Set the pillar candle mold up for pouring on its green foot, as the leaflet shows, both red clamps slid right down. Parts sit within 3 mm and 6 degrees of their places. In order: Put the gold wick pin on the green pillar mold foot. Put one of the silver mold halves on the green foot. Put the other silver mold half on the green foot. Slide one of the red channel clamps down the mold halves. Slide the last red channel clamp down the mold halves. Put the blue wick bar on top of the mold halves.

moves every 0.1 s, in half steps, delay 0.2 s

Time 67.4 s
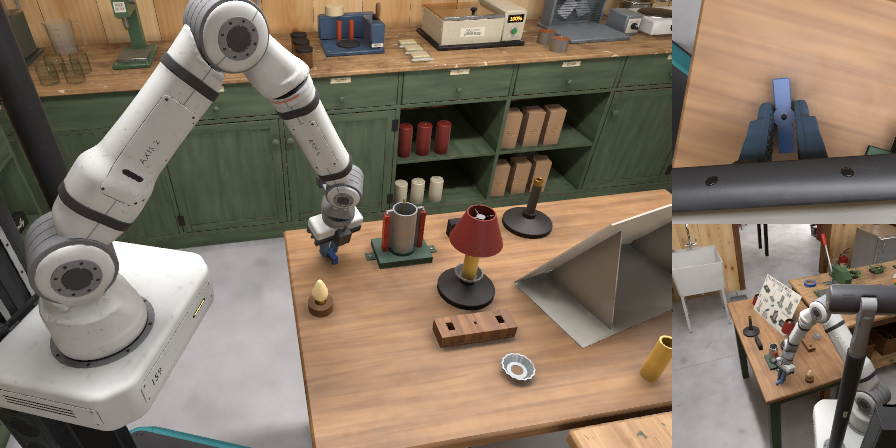C538 R498682462483595528586500551017e465548420

hold
R504476499499500496500
R513452502500502490500
R537424503500506476500
R560412503497510462500
R578404504496518456500
R582404505498522458500
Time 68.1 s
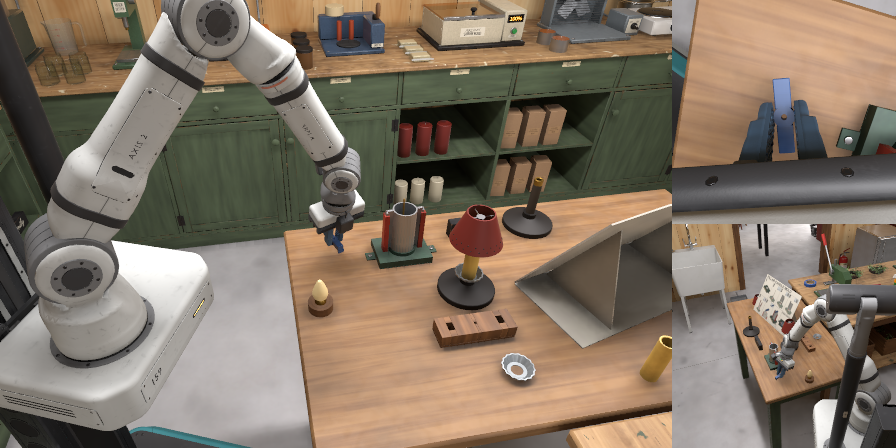C538 R503672462495596528587490549017e460542417

R585406507501526471500
R587410506504528487500
R588420504506528511500
R588432502509526529500
R580454501512520543500
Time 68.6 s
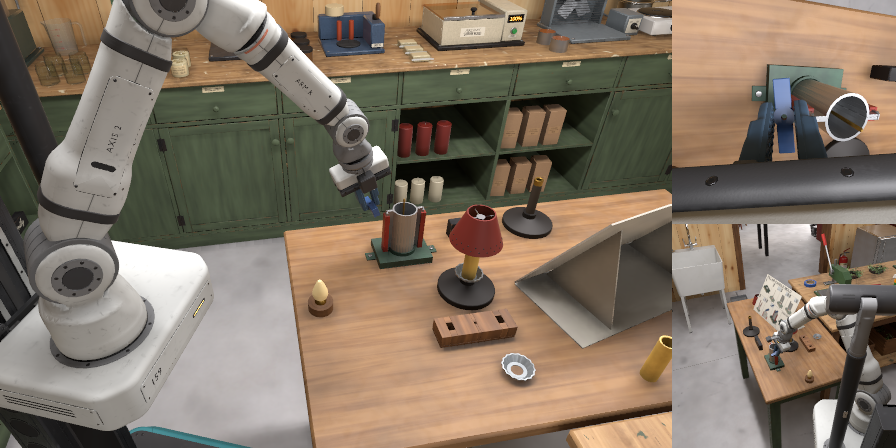C538 R523648463524594525590469530017e449533411

R566478504513510546500
R541502502511504537500
R521518502506500519500
R504516501503500507500
hold
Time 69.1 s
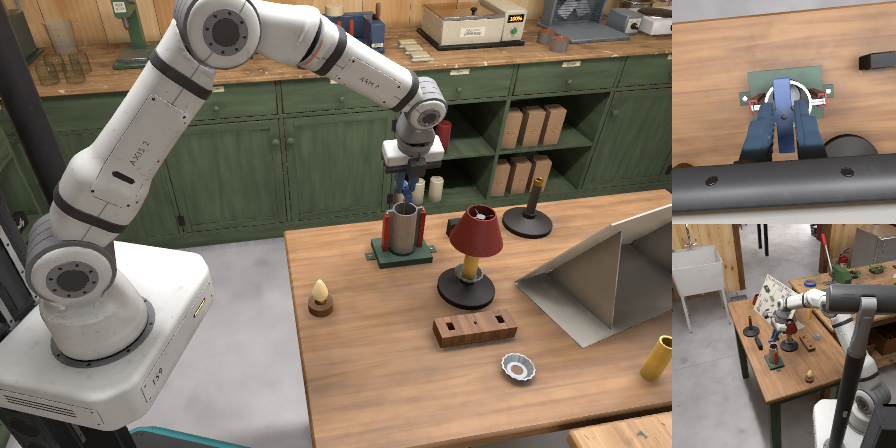C538 R539641463496595531598499517017e465543411

hold
hold
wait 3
R500502500500498500500
R498506500
R498510500500496502500
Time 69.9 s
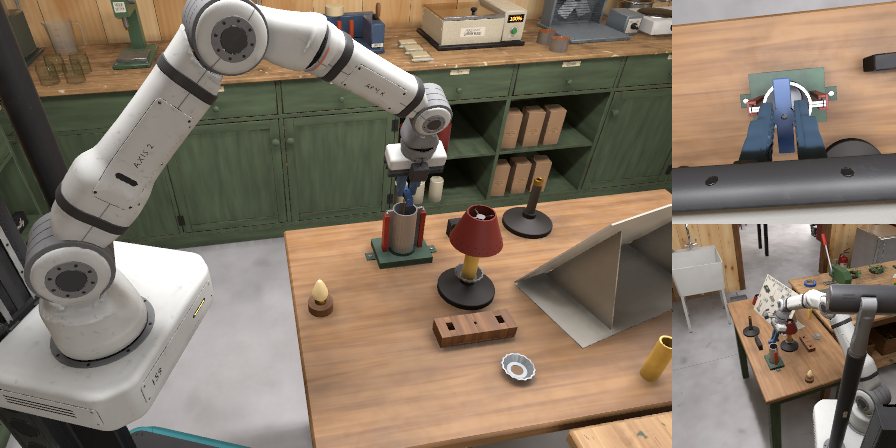C538 R540643464494594532598500518017e467545411

R498512500
R500512500
R500512498
R500512498
R500512500
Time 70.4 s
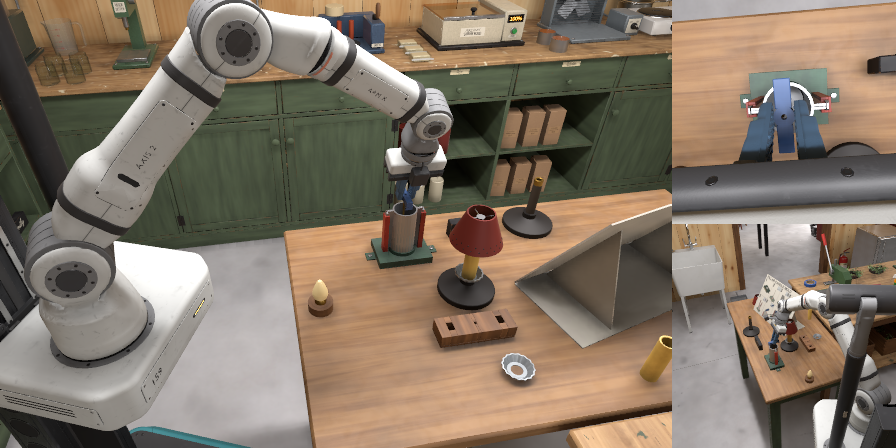C538 R539645464492594532598501520017e469546412

R502512502
R503510504
R503510504
R500512502
R500512500
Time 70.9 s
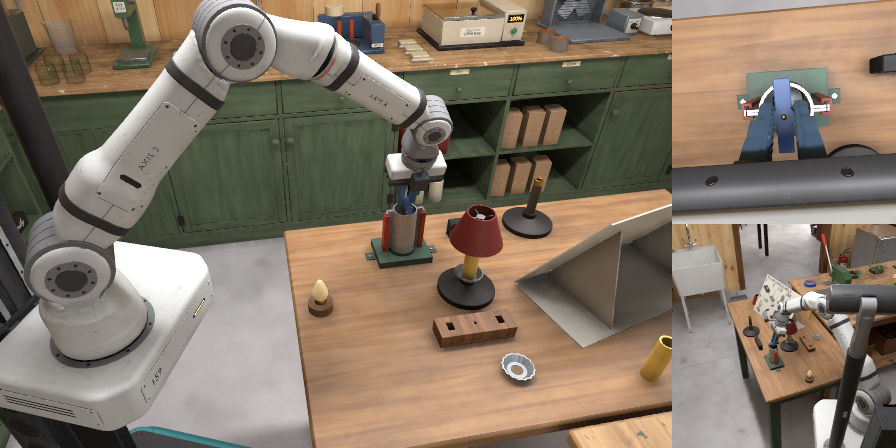C538 R540648464492594532598501520017e470548412

R500512500
R500512500
R500512500
R500508500
hold
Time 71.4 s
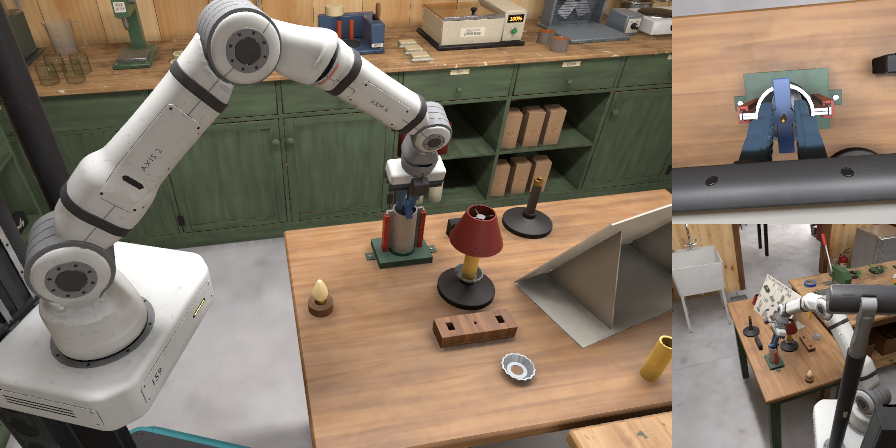C538 R540651464492594532598501520017e471549413

hold
R500502500500500500511
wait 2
R500502500
R500494500
R500476500
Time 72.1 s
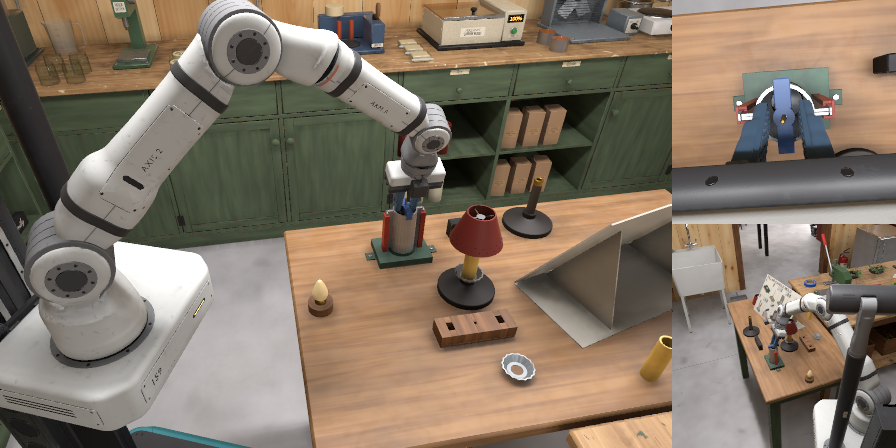C538 R540652464493594532598501520028e471549413

R500450500
R499428496
R500416492
R504410487
R504414487
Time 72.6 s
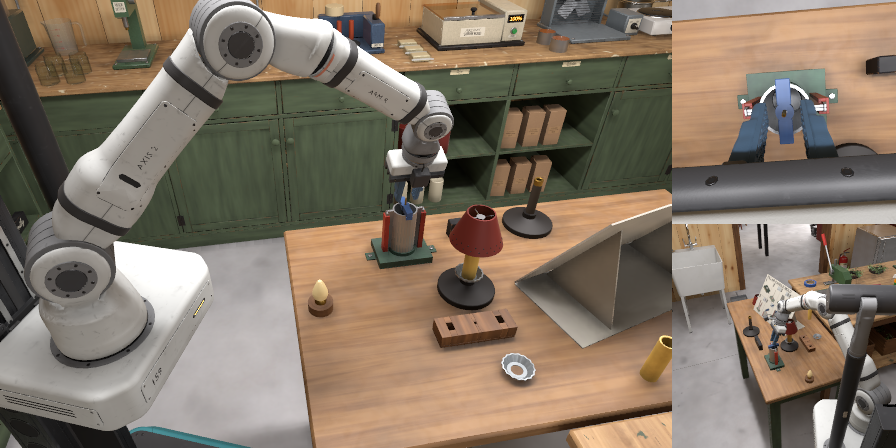C538 R540644464493594532598501520028e468546412

R504426487
R502444489
R501470494
R500488498
hold
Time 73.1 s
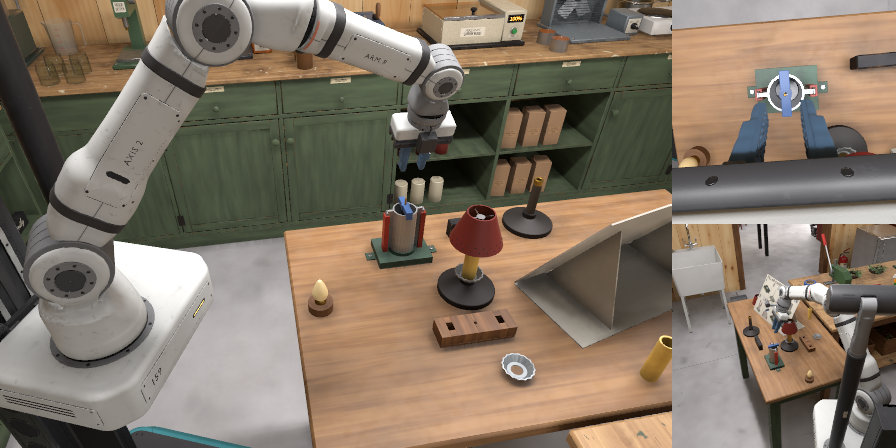C538 R541624461493594532598501520028e463541408

hold
hold
hold
hold
hold
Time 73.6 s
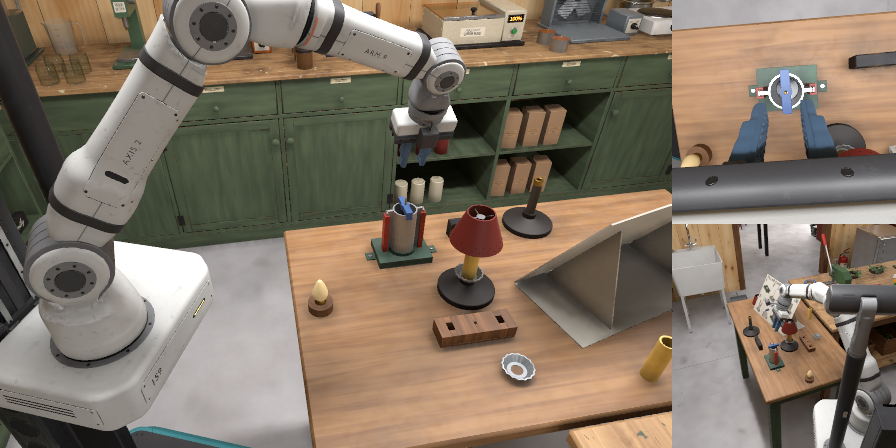C538 R541623460493594532598501520028e463540407

R500500500
hold
hold
hold
hold
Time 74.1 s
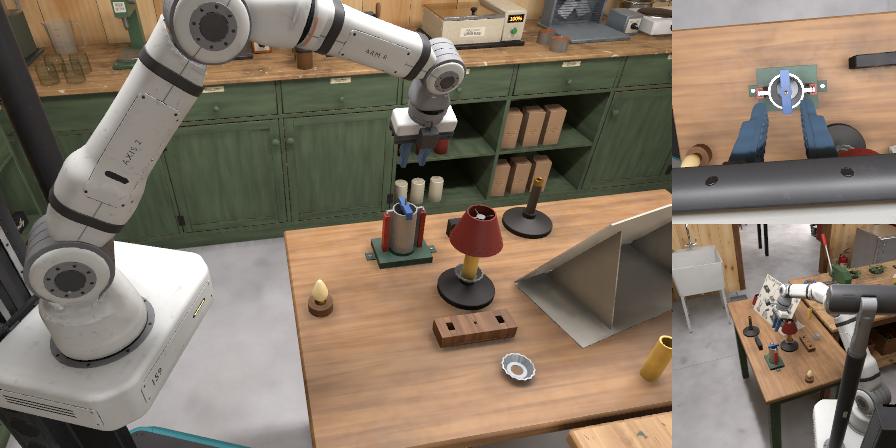C538 R541623460493594532598501520028e463540408

done
